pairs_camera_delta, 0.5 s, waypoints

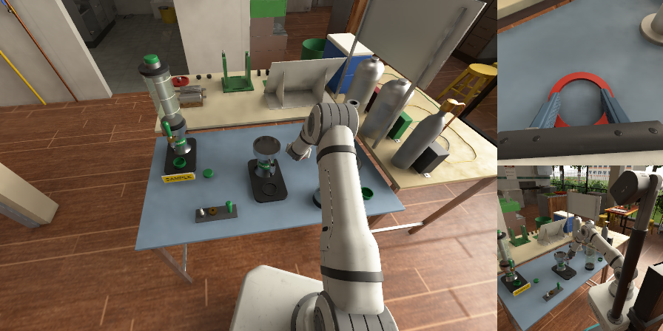R 259 -76 1073, 26 -7 96, 94 27 -23, 60. Base. Camera 1544, 0 -65 -76

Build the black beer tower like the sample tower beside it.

position x=-4 y=-28 z=-38 rotation rx=+0.0 ry=-0.4 rz=-0.4 grip=+9 | base forward=+0 left=+0 turn_left=+0.0
